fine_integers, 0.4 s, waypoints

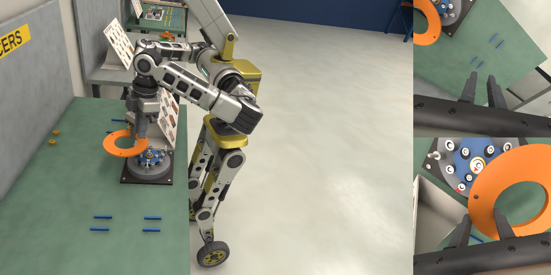R 408 81 139, 9 -12 -99, 76 65 -1, 41. L 432 384 353, 11 3 -99, -24 97 0, 20. Base. Camera 511 1076 824, -32 -76 -56, -94 31 12
40771,8068,13869,12616,27271,-1112,4098,43172,38369,35286,-3593,30024,226,2011,0,0,0

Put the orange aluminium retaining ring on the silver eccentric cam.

32682,9632,12957,11259,27839,-930,3092,43131,38399,35292,-3591,30017,229,2011,-9,-5,1
